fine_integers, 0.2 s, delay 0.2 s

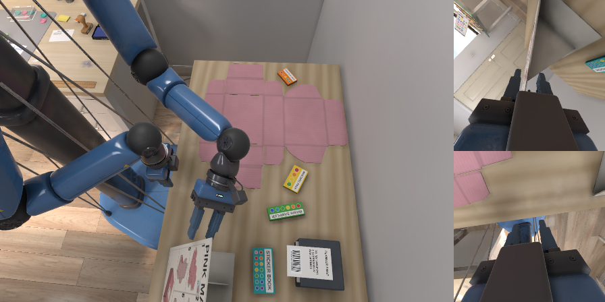R 225 -150 853, 0 0 -100, -8 -100 0, 40. L 337 -333 940, -37 -78 -50, 86 -9 -50, 35. Base. Camera 430 -447 1591, -4 45 -89, 100 -1 -5
22455,-14983,85286,-31388,1207,3,4010,33669,-33264,93958,16204,19339,-14130,3521,0,0,0

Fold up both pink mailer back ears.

22446,-14918,85302,-31401,1209,2,4010,37239,-24134,91715,19448,17431,-12613,3519,0,11,0
